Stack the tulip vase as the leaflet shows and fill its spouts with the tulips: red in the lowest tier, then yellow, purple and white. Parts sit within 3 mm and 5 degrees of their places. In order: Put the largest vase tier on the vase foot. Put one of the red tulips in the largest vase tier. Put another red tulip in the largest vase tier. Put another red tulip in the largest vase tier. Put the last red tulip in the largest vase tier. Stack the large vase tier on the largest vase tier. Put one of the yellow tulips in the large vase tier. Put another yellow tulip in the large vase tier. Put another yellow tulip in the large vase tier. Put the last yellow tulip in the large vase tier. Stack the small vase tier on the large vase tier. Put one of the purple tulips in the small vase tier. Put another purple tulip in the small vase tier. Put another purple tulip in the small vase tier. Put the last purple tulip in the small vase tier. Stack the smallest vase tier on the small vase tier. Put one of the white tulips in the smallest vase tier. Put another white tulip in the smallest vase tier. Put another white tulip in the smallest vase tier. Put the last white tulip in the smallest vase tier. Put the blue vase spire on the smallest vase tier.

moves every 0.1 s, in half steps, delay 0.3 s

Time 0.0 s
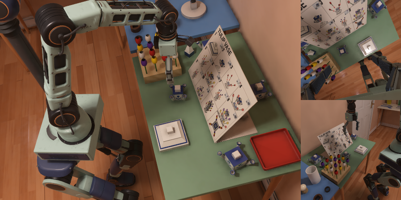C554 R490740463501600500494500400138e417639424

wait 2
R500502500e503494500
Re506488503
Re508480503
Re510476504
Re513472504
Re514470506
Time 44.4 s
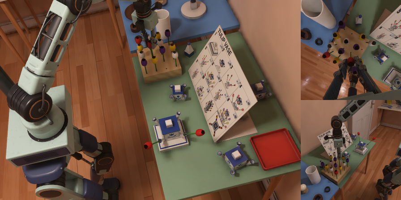C554 R464757522502600502584499446027e418639458

R463444427486500483500
R466472410485502481500
R474498398485502481500
R479518392485502481500
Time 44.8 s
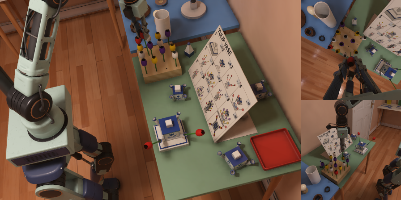C554 R457738513512599496584488447027e405625449

R481530394485500481500
R479538401485500481500
R478546402483502480500
R479550406485502478500
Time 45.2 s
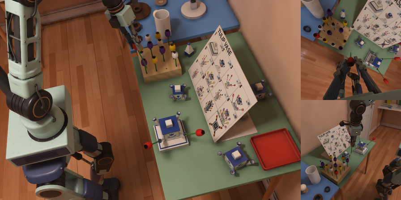C554 R451739491526596487580471448027e395618441

R482552409483502477500e468510531
R485554409483500477500e468518547
R489554414483500477500
R496548429488502484500
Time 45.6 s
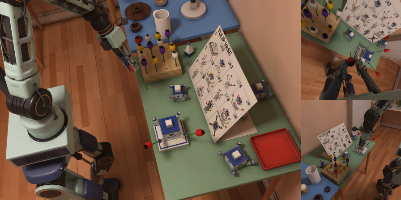C554 R446750468542587475573451452027e388618443

R500538445492502489500
R502522468
R502510484
hold
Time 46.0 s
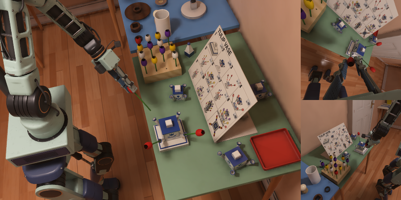C554 R445761452552579467566438457027e383624455

hold
hold
hold
hold
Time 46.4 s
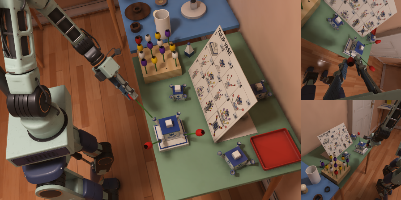C554 R445762450553578467566438457027e383625456

R506510500
R513520499501498499500
R519526493
R517528489
R519528488
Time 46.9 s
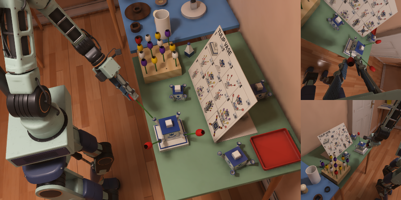C554 R447764450553578467565438457027e383627459

R520528489
R514518492
R507510496
hold
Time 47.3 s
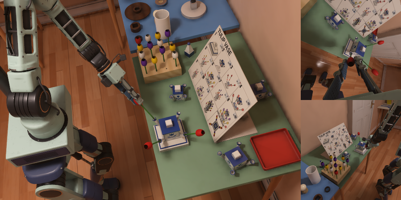C554 R451771447553578467566438457027e384632466

hold
hold
hold
R500500500500500500516
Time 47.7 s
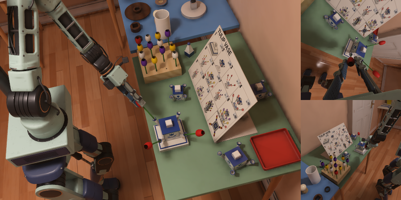C554 R452772447553578467566438457027e385634467

hold
hold
hold
hold
hold
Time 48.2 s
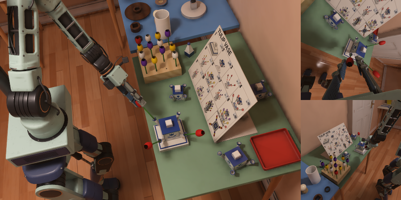C554 R452772447553578467566438457043e385634467

R494494503
R487482507
R478466518501500501500
R467452532503500503500
R465450553507500507500
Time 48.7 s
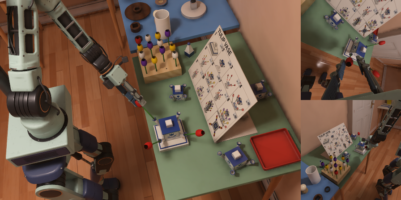C554 R450770448553578467566438457043e384632465

R472454580511498512500
R481466596515498516495
R488476606517498517500
R495484610518498519500
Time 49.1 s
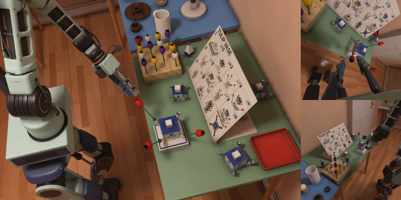C554 R443758462549583474570445454043e384622452

R499492612519498517500
R504498613519498517500
R506502613518496516500
R508504612518496516500
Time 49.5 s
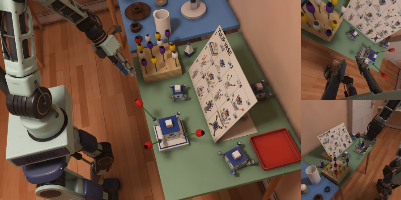C554 R442755485538592486576461449038e389621448

R506506613519498517500
R508508612519498517500
R509514611521496516500
R508520609521496516500
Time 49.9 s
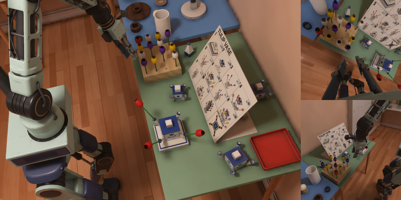C554 R443756507528596497581475446038e398626453

R508528606519498517500
R508532595517498514500
R507534574514498509500
R505528548510498504500
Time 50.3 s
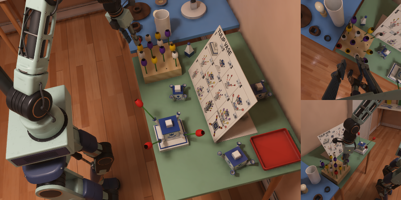C554 R445760533514598511584494446038e409635460

R502516523
hold
R500502500
hold
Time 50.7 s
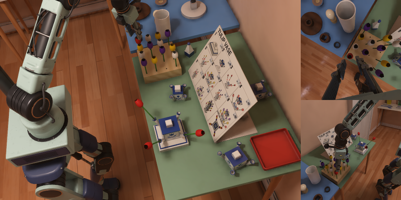C554 R446765542511598516585500447038e414643465

hold
hold
hold
R500518503
R501538504
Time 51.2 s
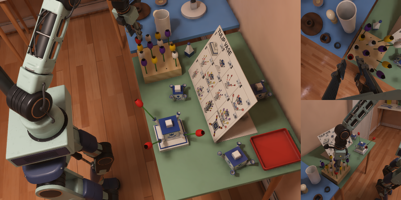C554 R446765542511598517585500447038e414643465

R504556507500502500500
R505560509
R504540507
R501516504
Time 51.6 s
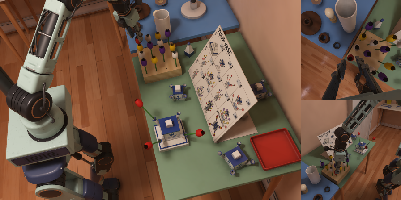C554 R447774543511598516584500446038e415647468

R500502500
hold
hold
R500500500500500500484
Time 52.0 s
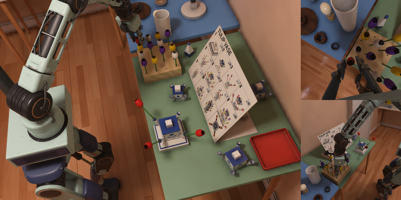C554 R447778544511598517584500446038e416651470

hold
hold
hold
hold
hold
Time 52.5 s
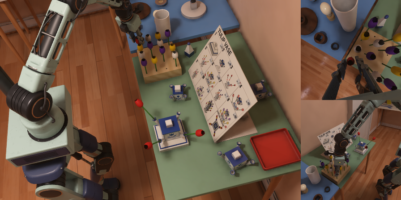C554 R447778544511598517584500446027e416651470

R500498500
R500486500
R500468500
R500442500
R500420500
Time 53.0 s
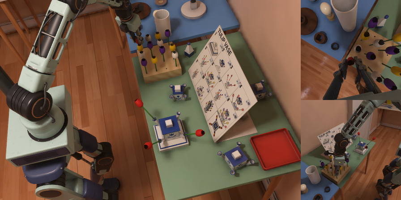C554 R447777544511598517584500446027e416650470

R504404499
R510396496499500501500
R523394489494502503500
R536402477490504504500
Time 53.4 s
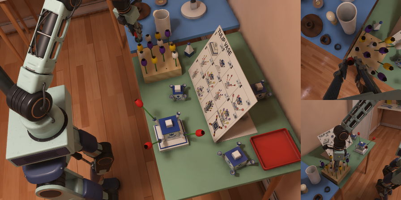C554 R447761543511598517584500446027e413642464

R552416464487506507500
R565434452484508507500
R572460436480510508500
R571484426479512509500
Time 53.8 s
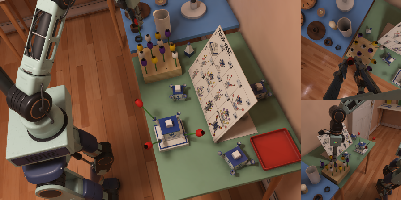C554 R456738537508599510582499443027e414636458

R568504418479512509500
R562518412480510508500
R561526411479510507500
R558530413479510507500
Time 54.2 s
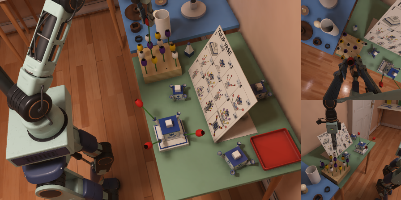C554 R469734523502600496578496438027e421639456

R560532415480510508500
R560532415480510508500
R558534413480510508500
R557538415479510507500
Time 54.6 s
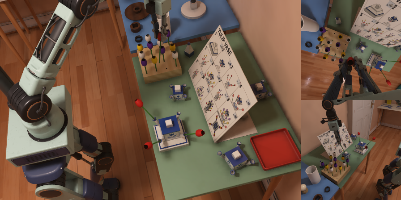C554 R484741502495598480573490432027e429646454

R555540416481510507500
R555544416481510507500
R550546416481510507500
R544548416481508507500
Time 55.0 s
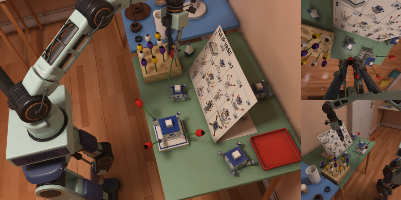C554 R495748485488594468569485429027e439657454

R532544430487506504500
R519536448493504501500
R509522469
R503508486
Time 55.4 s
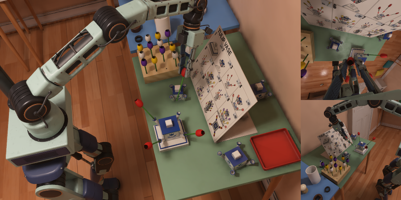C554 R505759467480588458565479427027e448670451

hold
hold
hold
hold
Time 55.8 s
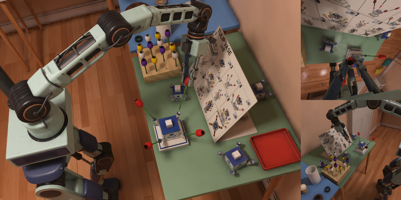C554 R505761464480588457565479427027e449670450

hold
R496510493497500500500
R493520484
R492526480
R491528479
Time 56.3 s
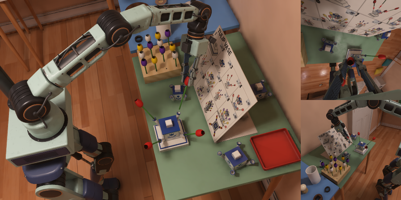C554 R505763463480587456565478427027e449670450

R488532479
R488530481
R490520487
R496508493
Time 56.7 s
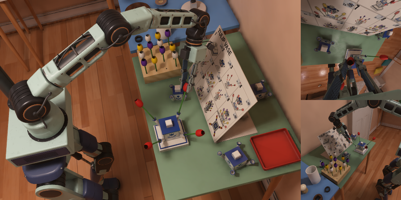C554 R503768459480587456565478427027e449669449

hold
R500500500
hold
hold
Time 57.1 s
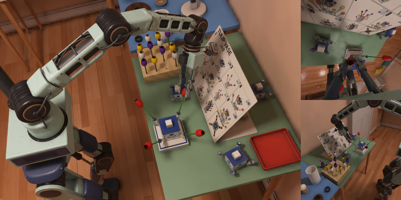C554 R501771457480588456565478427027e449668448

R500500500500500500516
hold
hold
hold
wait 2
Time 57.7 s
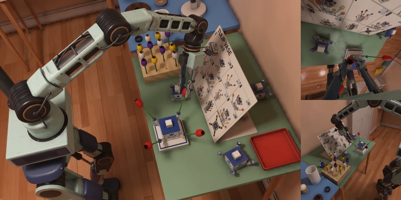C554 R501771457480588456565478427039e449668448

R501494504
R504482510
R510464516
R518448519501500499500
R532442505507502496500
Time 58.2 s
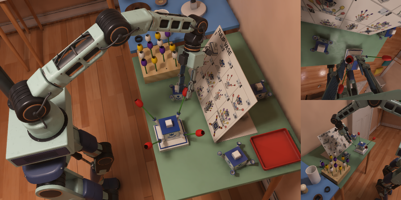C554 R502770457480587456565478427043e448668449

R553444477511504492500
R563460445514506492505
R566482425517508489500
R564506414519508488500
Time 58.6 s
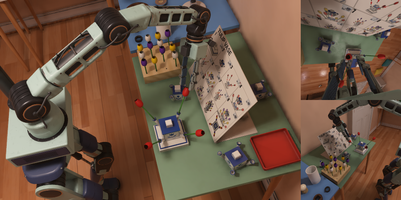C554 R507759459482589459563479426043e449664446

R557522412517506489500
R551532409516506488500
R548536409516508488500
R547536410516508488500
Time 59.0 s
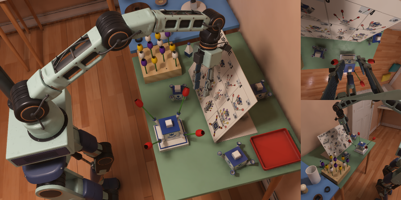C554 R522757440488595473557484420048e453660432

R546542412516506488500
R544544413519506488500
R544548413519508488500
R545554417517508486500
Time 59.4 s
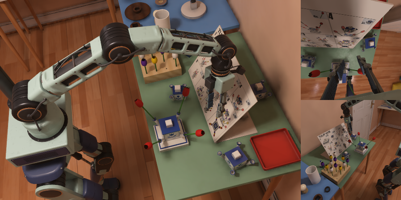C554 R533766421495599485552490415048e457661417

R544556422517506486500
R539554431514506489500
R532550444511504492500
R520536469506502494500
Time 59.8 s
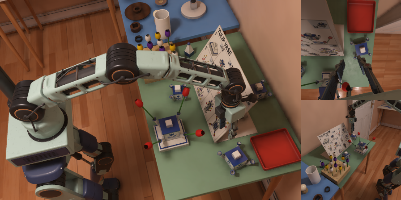C554 R541775404502600497547496412048e461668402

R510518485
hold
R501500499
hold
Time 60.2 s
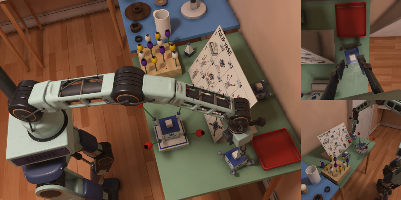C554 R547785394507600504544500410048e463676395

hold
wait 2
R499510496501500499500
R499524493
R499540493
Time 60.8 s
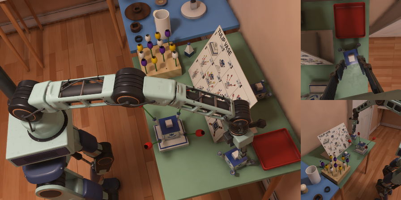C554 R547785394508600503544500410048e463676395

R503546500
R503532500
R501516501
R500502500500500497500
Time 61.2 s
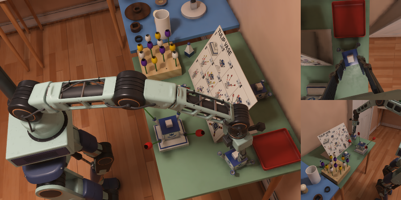C554 R547791393508600504544500410048e464681394

hold
hold
R500500500500500500471
hold
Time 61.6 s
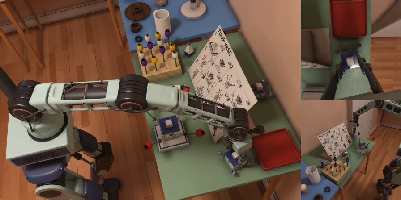C554 R547794393509600504544500410048e464682394

hold
hold
hold
hold
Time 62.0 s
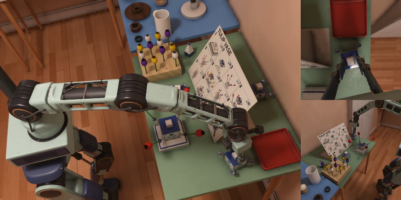C554 R547794393509600504544500410030e464682394

R500498500500500500493
R500486500
R500468500
R503436500
R499412501
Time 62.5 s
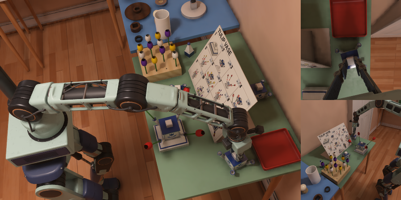C554 R547794393509600504544500410026e464681394

R493398504
R487396510500502500500
R477396517
R467398523500504503500
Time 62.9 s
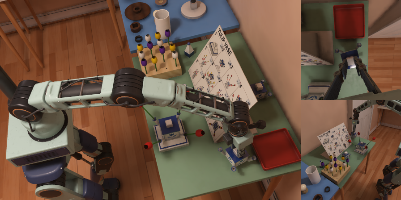C554 R546777393509599504544499410026e461669394

R454408530500506503500
R443420536500506500500
R430432543500506500500
R420442547500508503500
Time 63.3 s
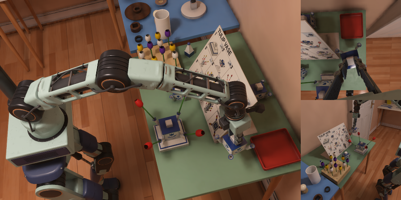C554 R540755398509600504542500409026e452651397

R414464546500510503500
R407482548500510503500
R403496546500512503500
R402508545501512501500
